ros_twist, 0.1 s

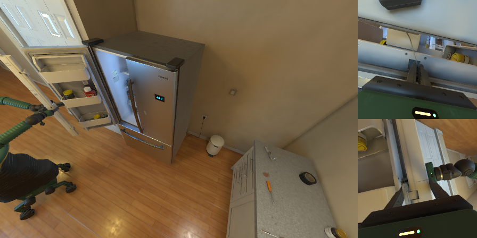R 681 -26 1250, 39 86 -34, -91 41 0, 72. L 785 51 1216, 95 -31 0, 0 0 -100, 9. Base. Camera 1015 -1462 2131, 49 49 -72, 76 -64 8

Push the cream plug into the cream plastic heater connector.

right_twist: {linear: {x: 0.000, y: 0.000, z: 0.000}, angular: {x: 0.00, y: 0.00, z: 0.00}}
right_gripper: {position: 0.062}
left_twist: {linear: {x: -0.014, y: -0.014, z: 0.000}, angular: {x: 0.00, y: 0.02, z: -0.16}}
left_gripper: {position: 0.000}
cmd_vel: {linear: {x: 0.000, y: 0.000}, angular: {z: 0.00}}
